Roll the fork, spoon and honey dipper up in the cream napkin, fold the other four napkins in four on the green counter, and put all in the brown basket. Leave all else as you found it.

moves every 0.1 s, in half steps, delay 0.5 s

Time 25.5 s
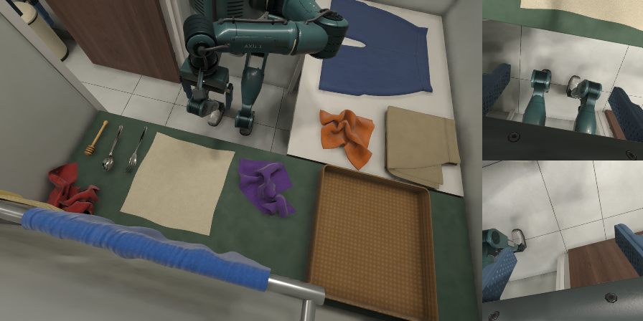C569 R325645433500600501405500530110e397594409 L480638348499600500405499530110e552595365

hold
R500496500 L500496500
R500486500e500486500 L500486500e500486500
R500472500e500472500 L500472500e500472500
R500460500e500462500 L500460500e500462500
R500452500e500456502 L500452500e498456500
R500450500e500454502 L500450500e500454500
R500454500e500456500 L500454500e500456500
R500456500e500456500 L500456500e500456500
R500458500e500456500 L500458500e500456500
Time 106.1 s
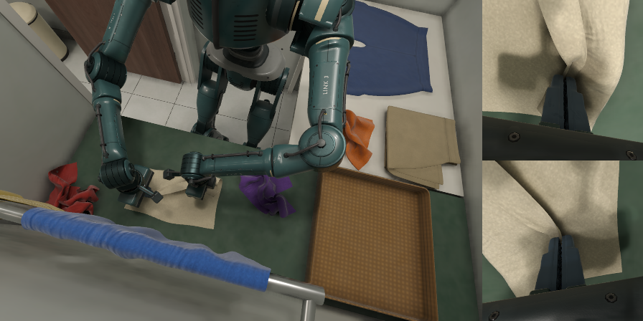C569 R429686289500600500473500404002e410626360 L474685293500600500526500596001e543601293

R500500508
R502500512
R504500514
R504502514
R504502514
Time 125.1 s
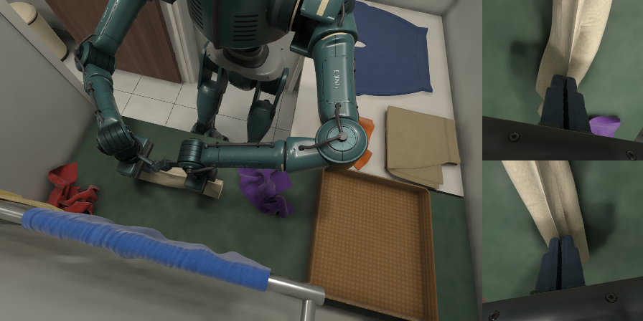C569 R431673307500600500473500404002e398629373 L476670296500600500526500596002e548594292

R506512524 L508514522e500500500
R508512522 L508514522
R506512522 L506514522
R506512520 L506516522
R506512516 L506514518
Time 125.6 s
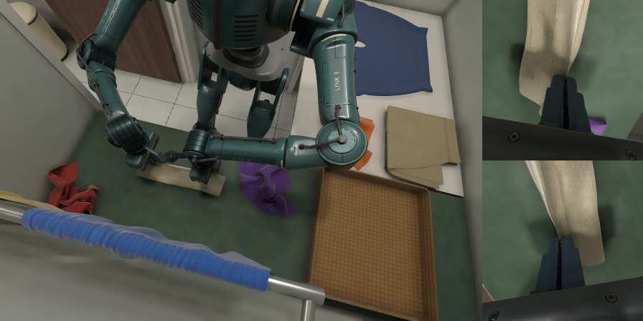C569 R433677314500600500473500404002e396632379 L478674303500600500526500596002e549596292

R504512514 L504512514
R504508512 L504510510
R502506508 L502508508
hold
hold
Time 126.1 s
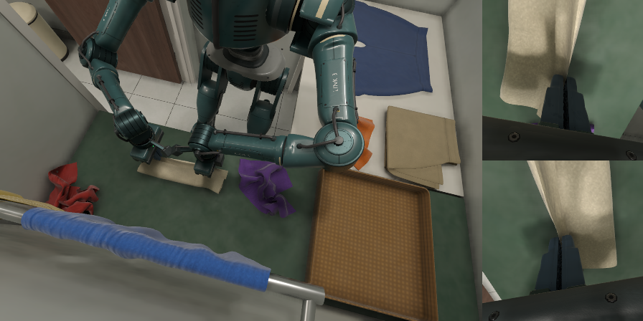C569 R435680320500600500473500404002e395634383 L480678309500600500526500597002e549597292

hold
R502502502 L502502502
R502504506 L502504506
R504508512 L504508510
R504510514 L504510512
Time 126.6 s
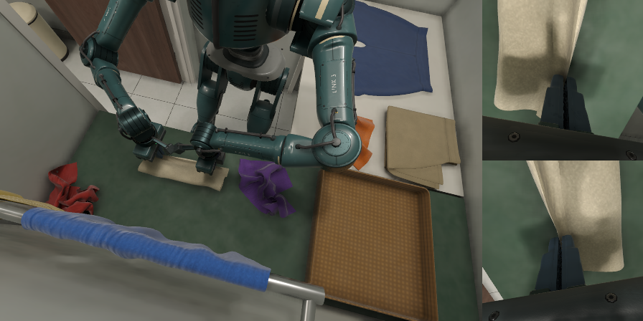C569 R435681322500600500473500404002e395635384 L480679311500600500526500597002e548598293

R506510514 L504512512
R506510514 L504512514
R504510516 L504512514
R504510516 L504512514
R504510512 L504510512
R502508510 L504508510
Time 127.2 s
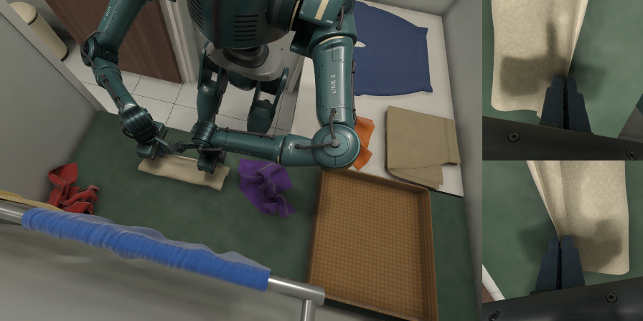C569 R436683324500600500473500404002e395636386 L481681313500600500526500596002e548600293

R502506508 L504506508
R502504504 L502504506
R502502502
L500502500
hold
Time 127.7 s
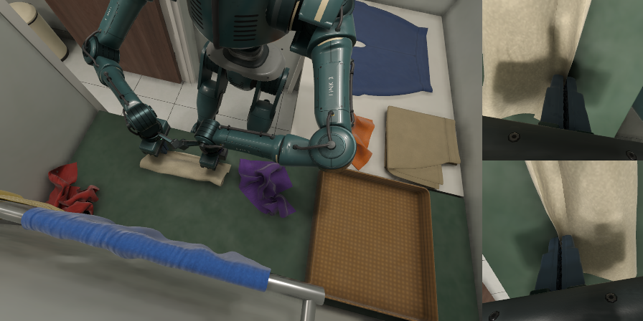C569 R437686328500600500473500404002e394637389 L482684316500600500526500597002e548602293

hold
hold
R500502502500500500510 L502500502500500500504
R500502502500500502507 L502500502500500500507
R500500504 L502500504
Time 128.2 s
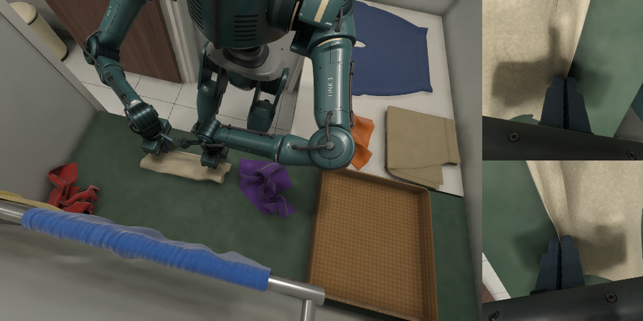C569 R438686329500600500473500404002e394637389 L483685317500600500526500597002e548602293

R502498504500498500503 L502500506500500502505
R502498506 L502498506
R502496508502500500509 L502496506500500500504
R502488508 L500486506
R502478506500500500509 L500476508500500500509
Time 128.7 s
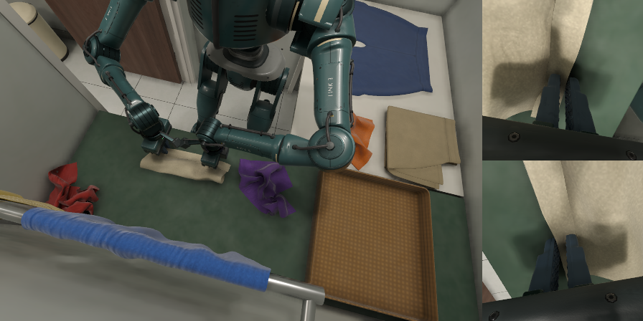C569 R438686329499600500473500404008e394638390 L483685318500600500526500597008e548602293

R502472504 L498470506
R500470500500498500516 L494468500500498500516
R498468486500496500500 L484468492500496500500
R498468474500496500523 L474468482500496500523e482480498
R498474466500496500500 L468474474502494500500e480480498
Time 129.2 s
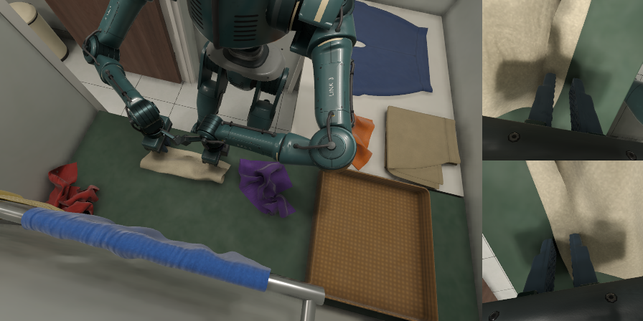C569 R439684331500600501474500403026e394637390 L483682320500600500526500596026e549601293

R496480460500494500518 L466480472500494500518
R494490460 L468490472
R494496462500498500509 L470496472500500500509
R494502466 L476502474
R494504470500500500504 L480504478500500500504
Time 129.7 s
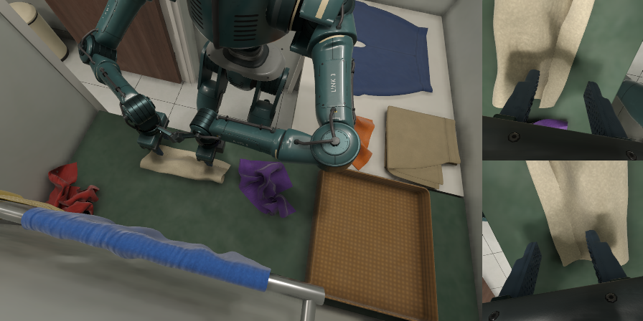C569 R438676327500600500477500403058e394634385 L478674316500600500523500597058e546596292

R494504478 L484504482
R496502484 L488502486
hold
hold
hold
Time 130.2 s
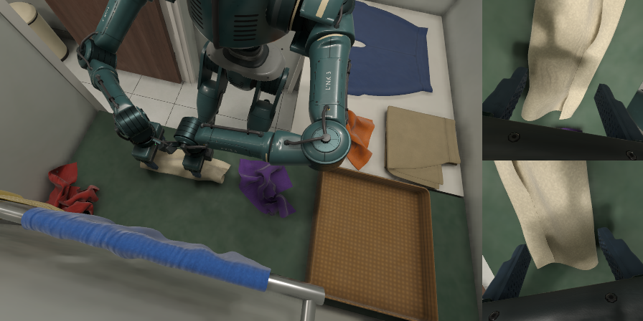C569 R437675317500600501479501402080e397632378 L471673309500600501522499598080e541596293

R500506500 L500508500
R500512500498500500500 L498514498
R500520498 L498522498
R498524498 L498526496
R498522498 L500526498
R500520498 L500522498498498500500
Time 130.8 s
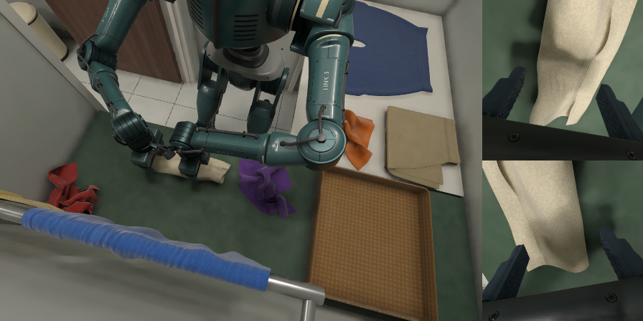C569 R436675315500600501479501402080e397632377 L469673308500600500522500598080e540597293

R500516500 L500518498
R500510500 L500512498500500500500
L500506498
R500502500
hold
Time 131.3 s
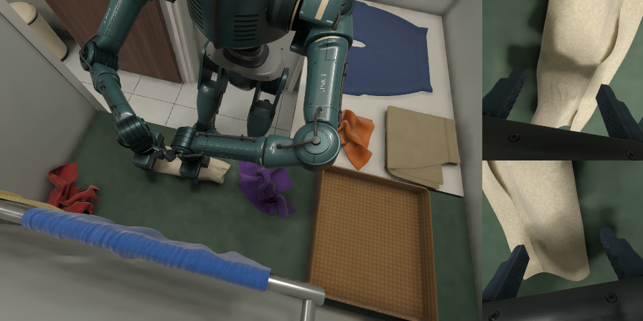C569 R436681314500600500479500402080e398633378 L469679307500600500521500598080e539600294

hold
hold
L500502500
R500502500
R500506500 L500504500
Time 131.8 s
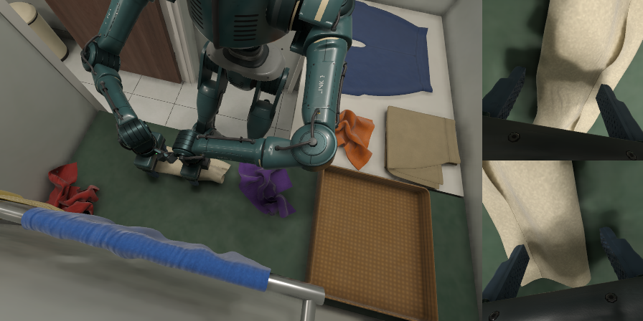C569 R436683314500600500479500402080e398634378 L469682307500600500521500598080e539601294

R500508500 L500506500
R500508498 L500508500
R500506500 L500508500
R500506500 L500508500
R500508500498500498500 L500508502
R500508500 L500508502
R500506500500500500500 L500506500
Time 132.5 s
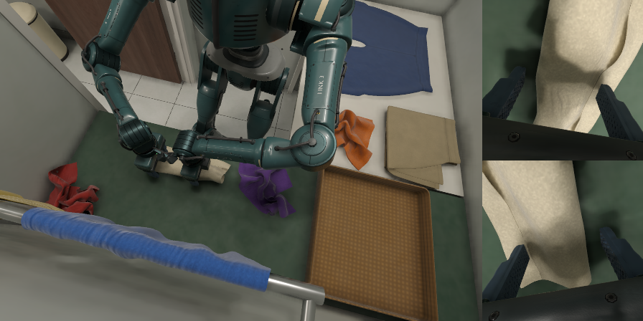C569 R436684314500600500479500402080e398634378 L469683307500600500521500598080e539602294

R500506500 L500506500
R500506500 L500506500
R500506500 L500504500
L500502500
hold
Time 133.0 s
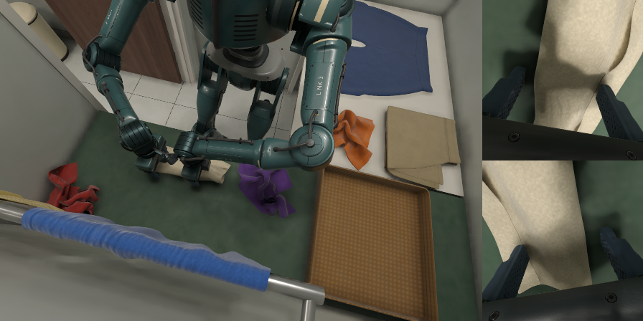C569 R436686314500600499479499402080e398635379 L469685307500600500521500598080e538603294

hold
hold
R500500500500500500497 L500500500500500500497
hold
R500500500500500500497 L500500500500500500497
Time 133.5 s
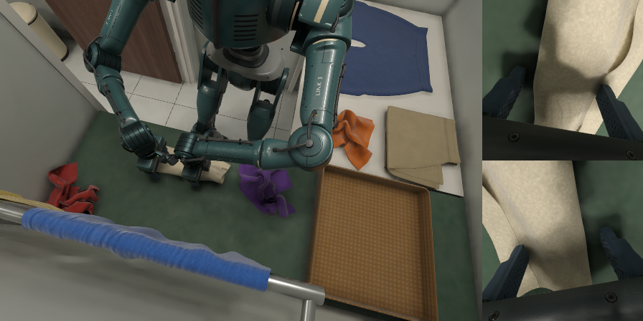C569 R436687314500600499479499402080e399635379 L469686307500600500521500598080e538604295

hold
R500500500500500500497 L500500500500500500497
hold
R500500500500500500497 L500500500500500500497
Le500492498
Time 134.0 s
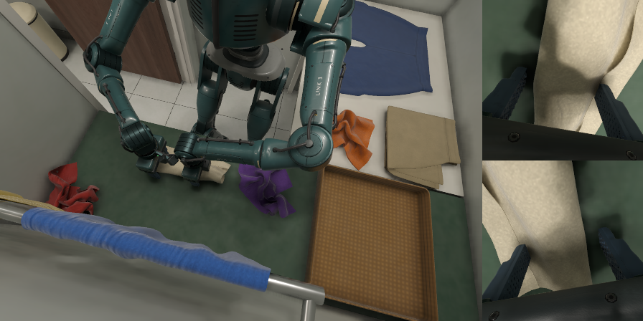C569 R436687314500600499479499402074e399635379 L469686307500600500521500598074e538604295

R500500500500500500497 L500500500500500500497
hold
R500500500500500500497 L498500500500500500497
hold
R500500500500500500497 L500500500500500500497
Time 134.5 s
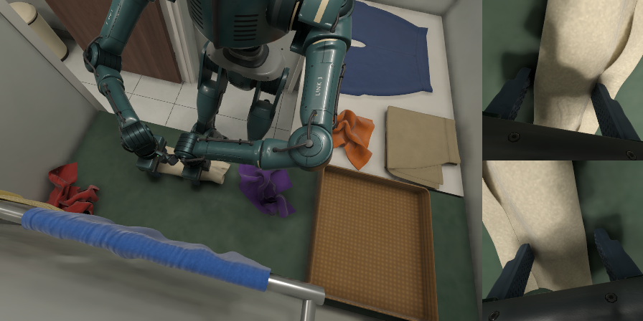C569 R436687314500600499479499402068e399635379 L469686307500600500521500598068e538603294

hold
R500500500500500500497 L500500500500500500497
hold
R500500500500500500497 L500500500500500500497
hold
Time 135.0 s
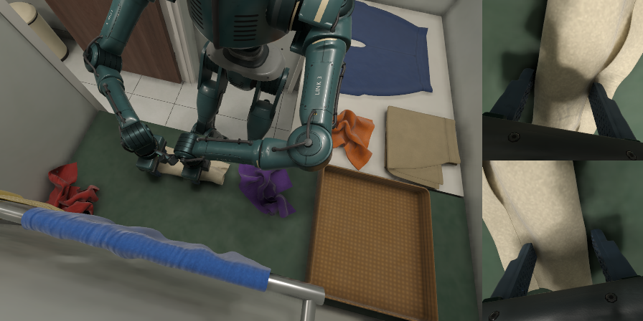C569 R436687314500600499479499402059e399635379 L469686307500600500521500598059e538603294

R500500500500500500497 L500500500500500500497
hold
R500500500500500500497 L500500500500500500497
hold
R500500500500500500497 L500500500500500500497
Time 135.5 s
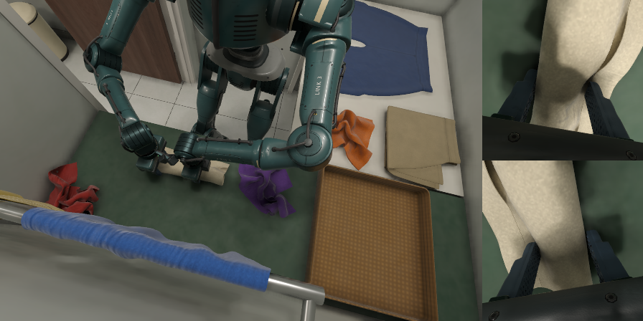C569 R436687314500600499479499402053e399635379 L469686307500600500521500598053e538603294

hold
R500500500500500500497 L500502500500500500497
hold
R498502500500500500497 L500502500500500500497
hold
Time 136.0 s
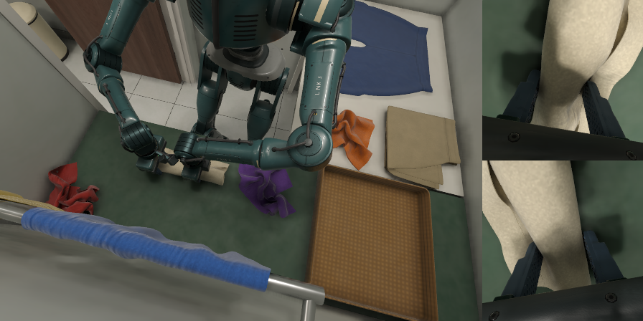C569 R436687314500600499479499402044e399635379 L469686307500600500521500598045e538603294

R500500500500500500497 L502502500500500500497
hold
R500500500500500500497
hold
R500500500500500500497
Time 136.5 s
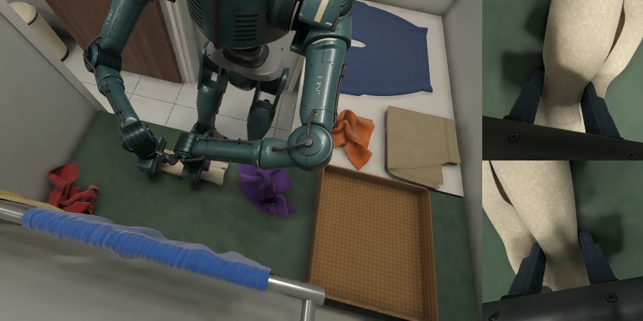C569 R436687314500600499479499402038e399635379 L469686307500600500521500598040e538603294

hold
R500502500500500500497 L500502500500500500497
hold
R498502500500500500497 L500504500500500500497
hold
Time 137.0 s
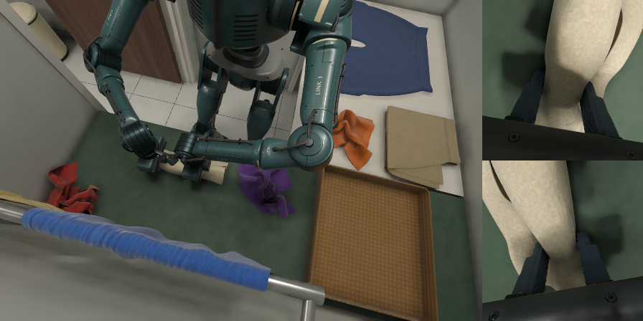C569 R436687314500600499479499402030e399635379 L469686307500600500521500598039e538603294

R500500500500502500497 L500502500500502500497
hold
R500502500500500500497 L500500500500500500497
hold
R498502500502500500497 L500502498498500500497
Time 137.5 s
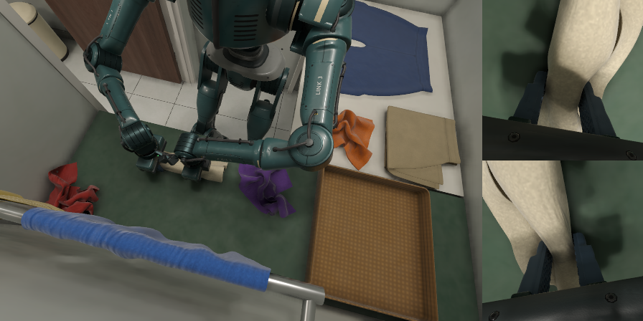C569 R436687314500600499479499402024e399635379 L469686307499600500521500598035e538603294

hold
L500502500500500500497
hold
R500502498 L502502500500500500497
hold
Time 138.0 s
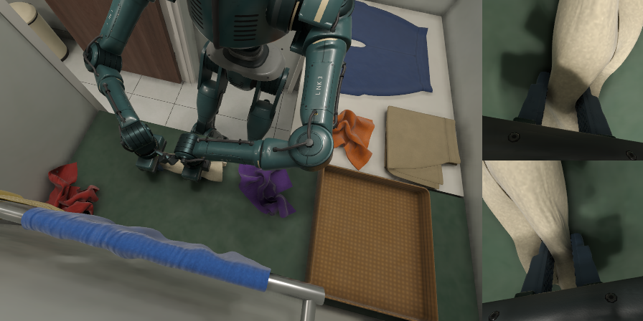C569 R436687314500600499479499402020e399635379 L469686307499600501521500598028e538603294

L500502500500500498497
hold
L500500500500500500497
hold
L502502500
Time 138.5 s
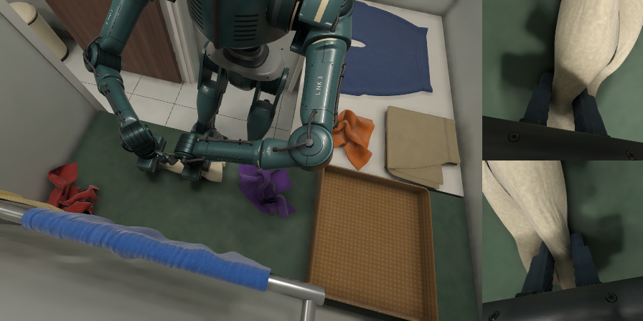C569 R436687314501600500479500402020e399635379 L469686307499600500521500598023e538603294

L502502500500500500497
hold
hold
hold
hold
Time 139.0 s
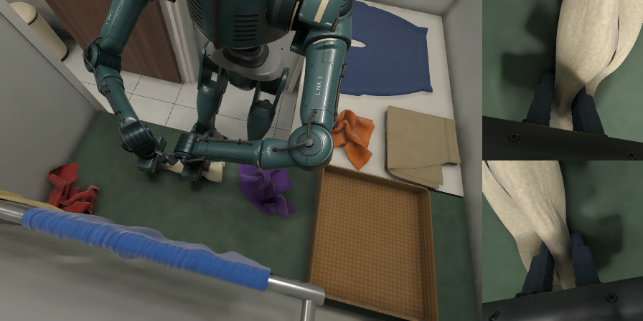C569 R436687314501600500479500402020e399635379 L469686307499600500521500598019e538603294

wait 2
R498496500 L502496500
R498490498 L502490500500502498500
R496482496 L500480498
R496474494 L500474496
R496472492500504502500 L500474494498500498500
R496474490 L498476494
R494476488 L498476492
R494476488 L496476490
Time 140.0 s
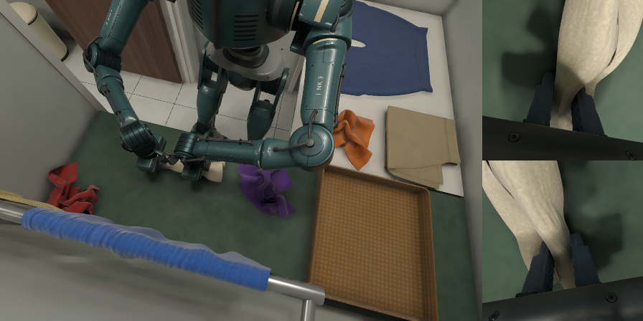C569 R436685314501600500479500402020e398635379 L469684307500600500521500598019e538602294

R496474484 L496478486500500500497
R494476482498500500497 L496480484
R494478480 L496480482500500498497
R492480480 L494480480
R494484482500502500497 L492482480500502500497
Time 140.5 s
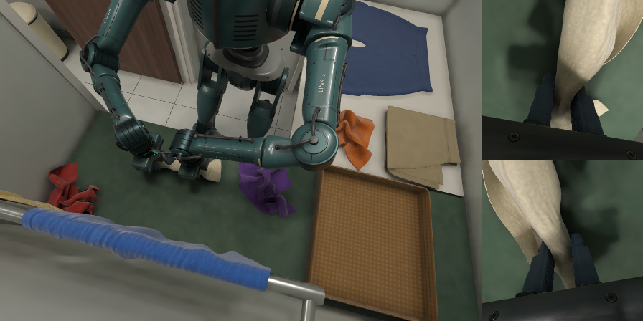C569 R435679312500600500478500402019e398632376 L468677305500600499521501598018e538599293

R496486484 L494484482
R498490486500500500497 L494488486
R498494490 L496492490
R498496494500500500497
hold
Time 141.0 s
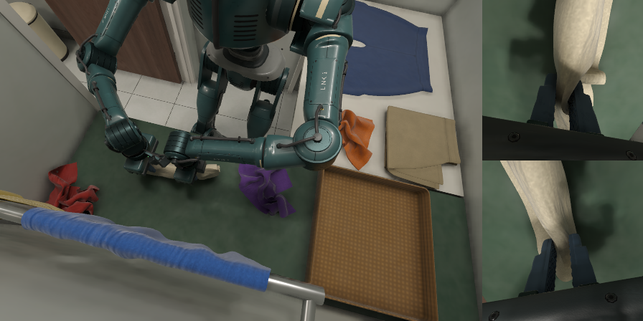C569 R433673308500600500478500402013e399629372 L467672300501600500521500598014e538596293

R500500500500500500497 L500500500
hold
hold
hold
hold
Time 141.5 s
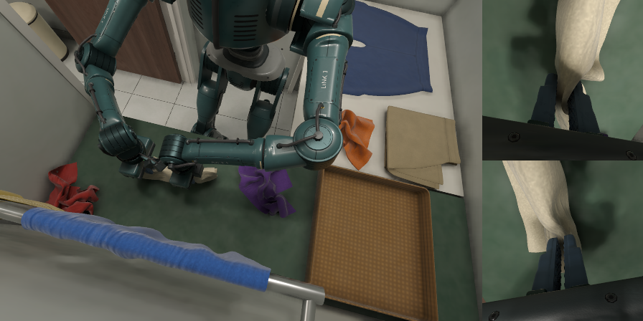C569 R433671305500600500478500402005e399628370 L466670297501600500522500598014e538595293

R500500500500500502507
hold
R500498498 L498498498
R500494496 L498494496
R498488494 L498488494500500502500
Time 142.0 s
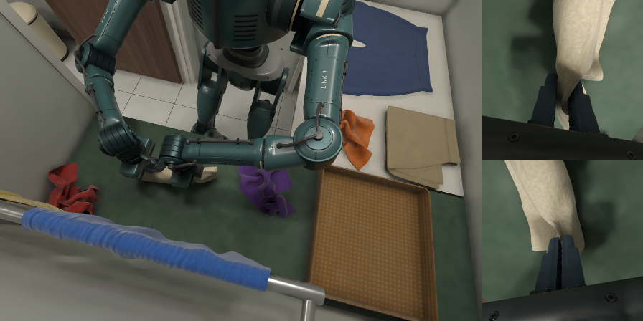C569 R433671305500600500478500402002e399628370 L466670297501600500522500598014e538595293

R498484492 L498484490e500484498
R498482490 L496484490
R496482490 L496484490
R496482490 L496484490
R498480490 L496482488502498502500
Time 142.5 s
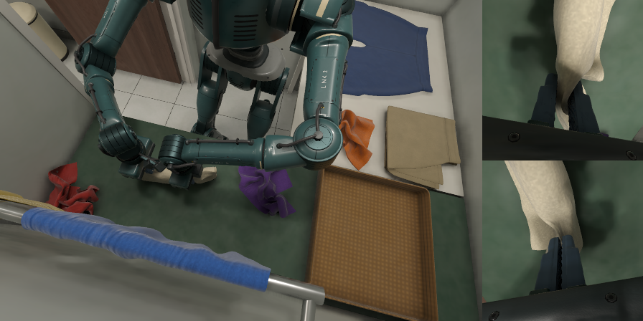C569 R433670304499600500478500402002e400627370 L466669297501600500522500598014e538595293

R498482490500498500500 L496484490
R498484490 L498486490
R498488494 L498488492
R498492496 L498490494
R500496498
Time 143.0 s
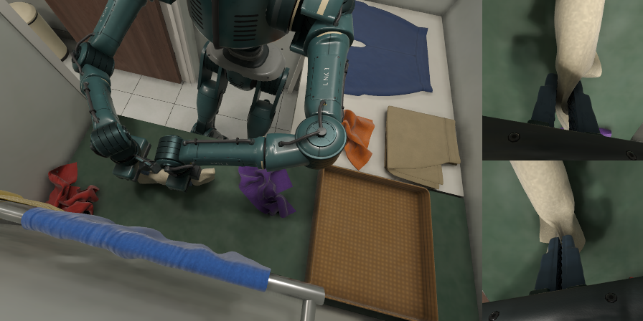C569 R432665301499600500478500402002e400625367 L464665294500600500521500598014e538592293

R500498498
L500500500500500500497
hold
hold
hold
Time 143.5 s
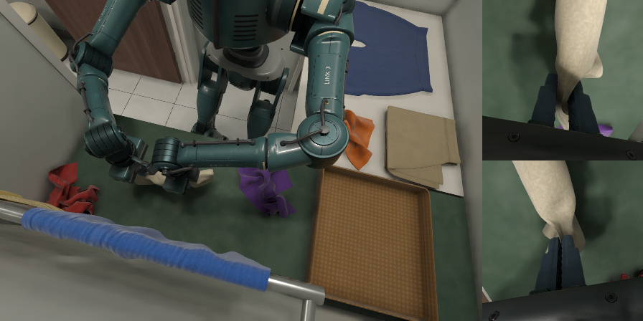C569 R431662300499600500479500402002e400623365 L464662292500600501521500598013e538591293

hold
hold
hold
hold
hold
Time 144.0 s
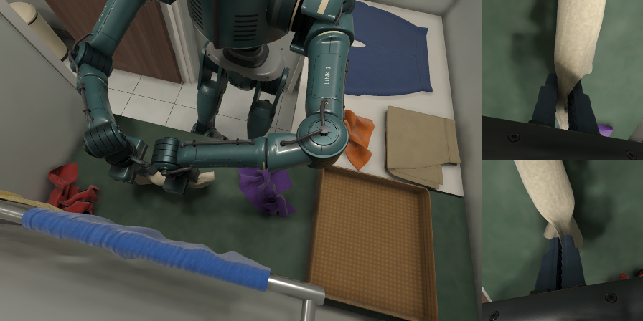C569 R431662300499600500479500402002e400623365 L464662292500600500521500598013e538591293

hold
hold
R502500504 L502500506
R502502510 L504502510
R504506516e488500512 L504506516
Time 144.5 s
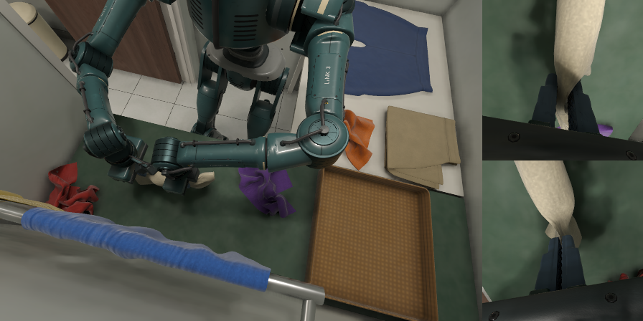C569 R431662300499600500479500402002e400623365 L464662292500600500521500598013e538591293

R506508520500500498500e484496514 L506508520
R506506522e484496514 L508510522
R506508522e486498512 L508510522
R506510522 L506510522498502500500
R508510520 L506510520
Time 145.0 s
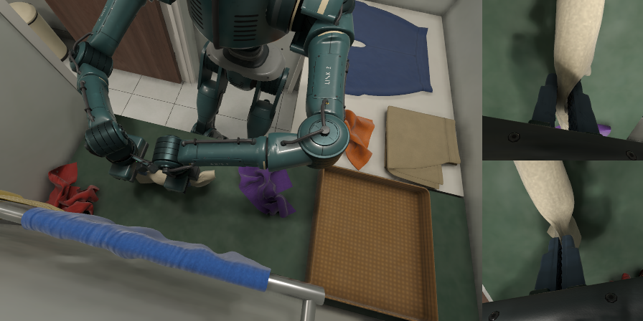C569 R432663301499600500479500402002e399623367 L465663294500600500521500598013e538591293

R506510520 L506510520500500500500
R506508520 L506510522
R506510522 L506510522
R506512522 L506512522
R506512520 L508512520
